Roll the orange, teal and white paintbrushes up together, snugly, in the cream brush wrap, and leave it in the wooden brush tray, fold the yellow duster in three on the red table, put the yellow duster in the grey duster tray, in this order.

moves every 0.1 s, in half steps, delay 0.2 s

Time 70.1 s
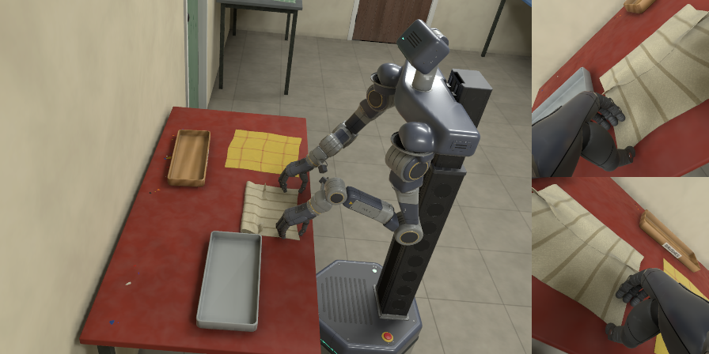C537 R550778609499600500400499505042t515518624i521575625m504575625r488575621l472576609e605754677 L547778550499600500600501495041t515482624i521426625m504425625r488425622l472424609e643762546

Rt500504500i500495500m500495500r500495500l500495500 Lt500496500i500504500m500504500r500505500l500505500
Rt500504500i500495500m500496500r500495500l500495500 Li500504500m500504500r500505500l500505500
Rt500504500i500495500m500496500r500495500l500495500 Lt500495500i500504500m500504500r500505500l500505500
Rt500504500i500495500m500496500r500495500l500495500 Lt500495500i500504500m500504500r500505500l500505500
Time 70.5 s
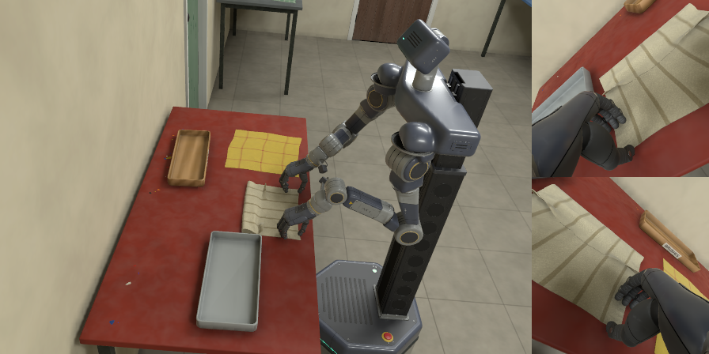C537 R550778609499600500400499505034t515521624i521570625m504569625r488569621l472570609e605754677 L547778550499600500600501495035t515480624i521430625m504431625r488432622l472431609e643762546

Rt500505500i500494500m500496500r500495500l501495500 Lt500495500i500505500m500504500r500505500l500505500
Rt500505500i500494500m500496500r500495500l501495500 Lt500494500i500505500m500504500r500505500l500505500
Rt500505500i500494500m500495500r500495500l500495500 Lt500494500i500505500m500504500r500505500l500505500
Rt500505500i500494500m500495500r500495500l500495500 Lt500493500i500505500m500504500r500505500l500505500
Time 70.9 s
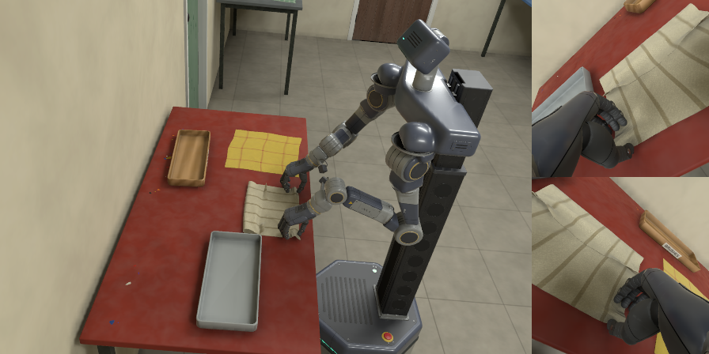C537 R550778609499600499400499505025t515525624i521565626m504565625r488562621l472563609e605754677 L547778550499600500600501495027t515477625i521435625m504435625r488438622l472437609e642762545

Rt500505500i500494500m500495500r500495500l500495500 Lt500493500i500505500m500504500r500505500l501505500
Rt500505500i500493500m500495500r500495500l500495500 Lt500492499i500505500m500504500r500505500l501505500
Rt499505500i500493499m500495500r500495500l500495500 Lt500491499i500506500m500505500r500505500l500505500
Rt499505500i500493499m500495500r500495500l500495500 Lt500492499i500506499m500505500r500505500l500505500
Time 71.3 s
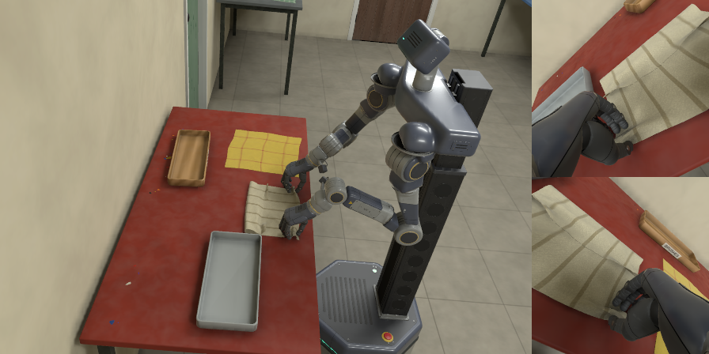C537 R550778609499600499400499505015t516530624i521559626m504559625r488557622l472558609e605754677 L547778550500600500600500495019t515474625i521440626m504440625r487444622l472443609e642762545

Rt500505500i500493499m500495500r500495500l500495500 Lt500494500i500506500m500505500r500505500l500505500
Rt500506500m500495500r500495500l500496500 Lt500495500i500505500m500505500r500505500
Rt500506500i500495499m500495500 Lt500495500i500506499m500505500
Rt500507499m500495500 Lt500494500i500506498m500505500
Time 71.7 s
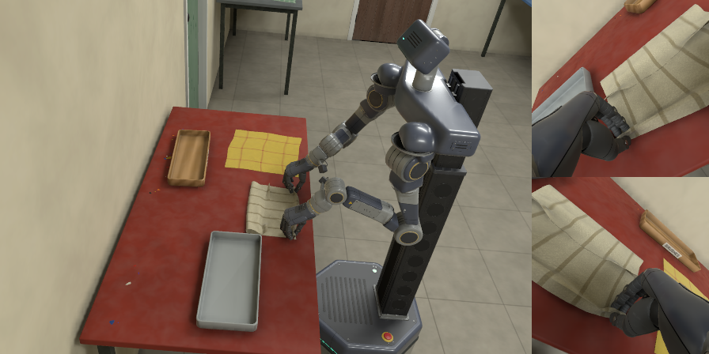C537 R550778609499600499400499505001t515535625i521551626m504552625r488550622l472551609e605754677 L547778550499600500600501495003t515464624i521447626m504446625r487451622l472450609e642762545

Rt500509499 Lt500494500m500505500
Rt500511497i499495498m501498499 Lt500493498i499505498m500502499
R500504500t502521493i499490496m501495497 L502504500t502482493i498511495m501505497
R498502500t503530487i498484493m501492495 L500500500t503473488i497517493m501507496
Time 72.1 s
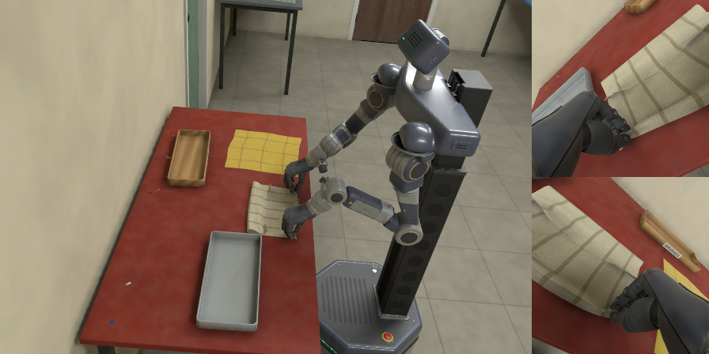C537 R550778609499600499400500505000t515536626i521550626m504549626r488547622l472549609e605754677 L547778550499600500600501495000t515463626i522449626m504451626r487453622l472451609e642762545

R496490500t503531487 L496490500t503471487i498518492m501508496
R494478500 L494478500
R494476502 L494474500
R496480502t504530487 L496478500
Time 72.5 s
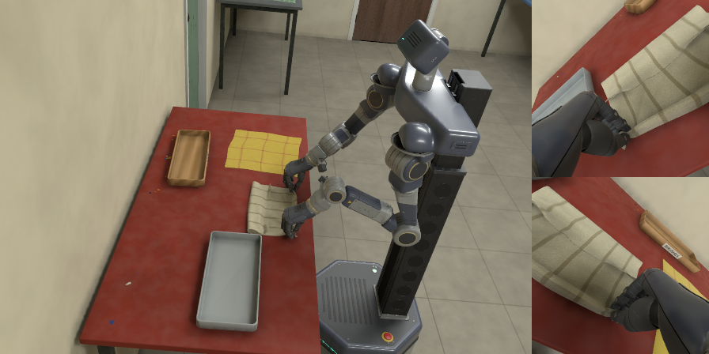C537 R549777609500600500400500505000t514538625i521551626m504550626r488547622l472549609e604754676 L546777550500600500600500495000t514461625i522449626m504451625r487453622l472451609e641762545

R498488500 L498488500i499518492
hold
hold
hold
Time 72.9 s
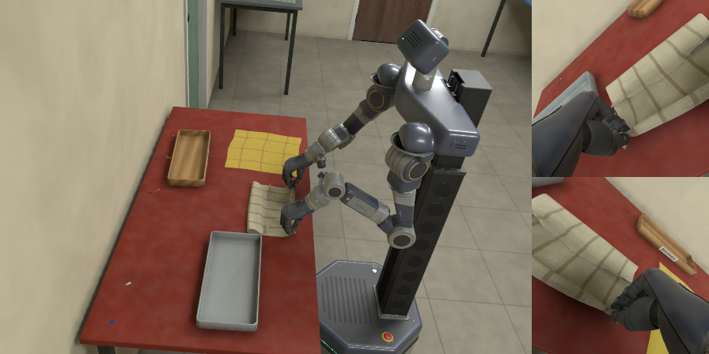C537 R548773609500600500400500505000t514539625i520551626m504550626r488547622l472549609e602754675 L545773550500600500600500495000t515460625i521449626m504451625r487453622l472451609e637763543

R492488501 L492488499
R478474503 L478474501
R460458501 L460458501
R446446502502500498500e430468491 L444444502500500498500
R432442504500500496500e420456495 L432440504500500496500
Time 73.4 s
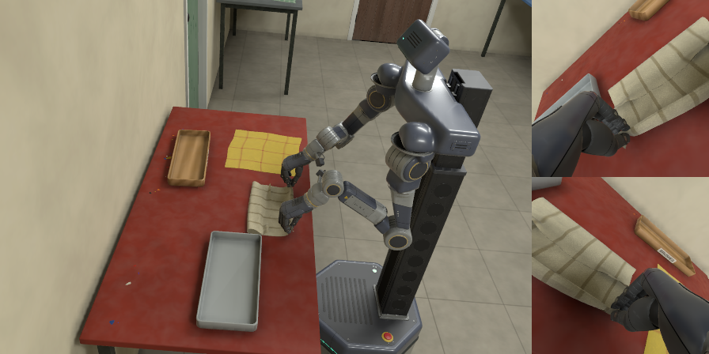C537 R546771610500600500400500505000t514539625i520551626m504550626r488547622l472549609e600753674 L543771550499600500600500495000t515461625i522449626m505451625r487453622l472451609e631764540

R422444503500500496500e422452493 L424444505500500494500e361470447
R418452505498500494500e430450491 L418452505501500492500
R414462504499500492500 L412462502499500492500
R409480506499500490500 L407480506499502490500
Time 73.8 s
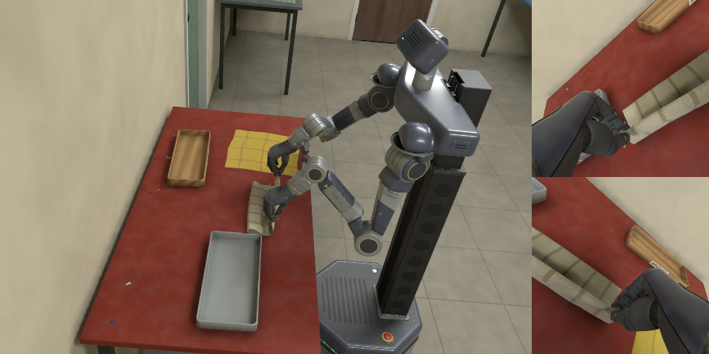C537 R531759610503600501400503505000t514539625i520551626m504550626r488547622l472549609e583744672 L528759551503600500600497495000t515461625i522449626m505451625r487453622l472451609e603761529

R407500506499500488500 L407500506501500490500
R411524506499500488500 L412522504501500490500
R420542505499500490500 L418540503501500490500
R433556506501500490500e481482481 L432556504499500490500
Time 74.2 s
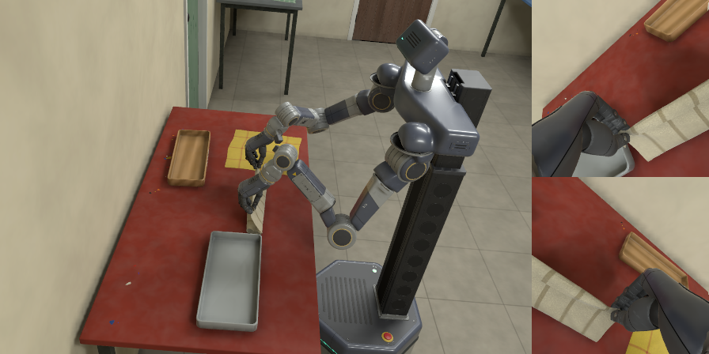C537 R511754611512599499401512505000t514539625i520551626m504550626r488547622l472549609e571734669 L508754552512599499599488495000t515460625i522449626m505451625r487453622l472451609e581751526

R448566505501500490500e485488481 L448566503499500490500
R466566506501500492500e493498482 L466564502501500492500
R480560505500500494500 L478558501500500494500
R490544501 L488544499
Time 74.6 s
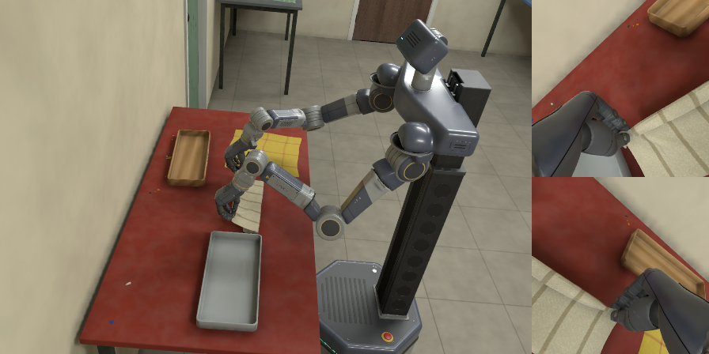C537 R495765612521598499402521505000t514539625i520551626m504550626r488547622l472549609e566730664 L492765553521598499598479495000t515460625i522449626m505451625r487453622l472451609e572744527

R496526502500500498500 L496526500500500500500
R500512502 L500512500
hold
hold
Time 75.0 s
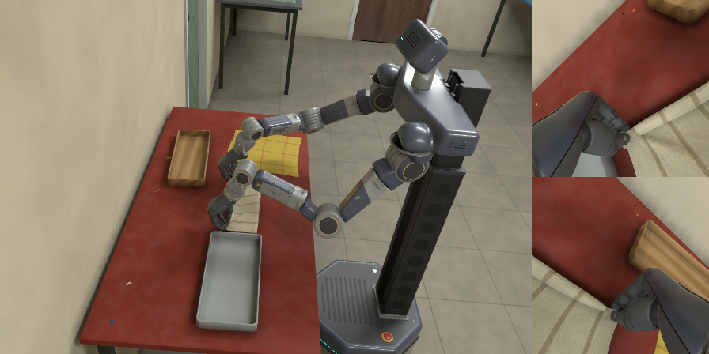C537 R492775612525597499403525505000t514539625i520551626m504550626r488547622l472549609e566731661 L489775553525597499597475495000t515460625i522449626m505451625r487453622l472451609e572744529

hold
Rt503525489i499487495m500495497r499503501l499503501 Lt503478490i497513494m500504497r500497501l499497501
Rt501504497i501507501m500511500r498515502l497514502 Lt501498497i499495500m499488500r499485502l497487503
Rt501479500i501527502m500525501r498531501l498527502 Lt500522500i500473501m499472501r499469501l498473502
Rt501470499i501534500m501527500r499529500l502532499 Lt501531501i501466501m500470501r500470499l501468499
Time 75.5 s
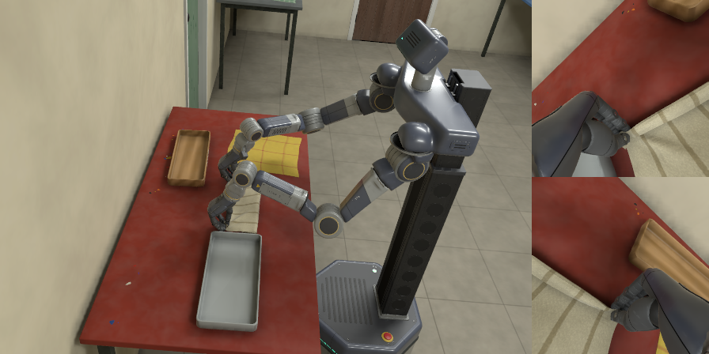C537 R492776612525597499403525505000t514539625i520551626m504550626r488548622l472550610e566731661 L489776553524597499597475495000t515460624i521449626m504451625r487453622l472450610e572744529

Rt500471500i500524498r501518498l503523498 Lt500529501i500475499m500480500r501481498l503476497
Rt500486499i500512497m500513499r502510498 Lt500514500i500489498m500489499r501490498l502489497
Rl501504499 Lr500495499l501496499
Rr501504500 Li500499500
